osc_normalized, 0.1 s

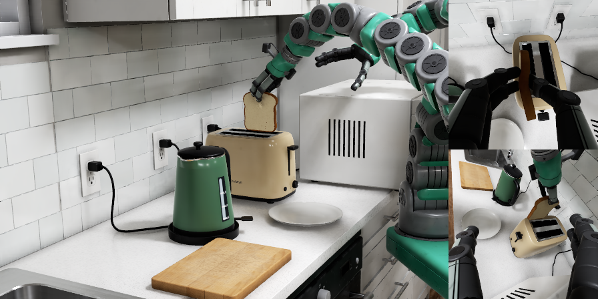R 240 -429 373, 86 22 -46, 44 -78 44, 126, tips 0 -75 146, 12 74 147, -12 74 147. L 463 -453 319, 44 -52 -73, -76 -65 0, 5, tips 0 11 145, 12 -11 146, -12 -11 146. Camera 904 1374 559, -17 -96 -21, -98 18 -3

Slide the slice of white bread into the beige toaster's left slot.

[0.001, 0.000, 0.000, 0.000, 0.000, 0.000, -1.00, 0.000, 0.000, 0.000, 0.000, 0.000, 0.000, 0.000, 0.000, 0.000, 0.014, -0.071, 0.001, 0.000, 0.000, 0.000, 0.95, 0.000, 0.000, 0.000, 0.000, 0.000, 0.000, 0.000, 0.000, 0.000]
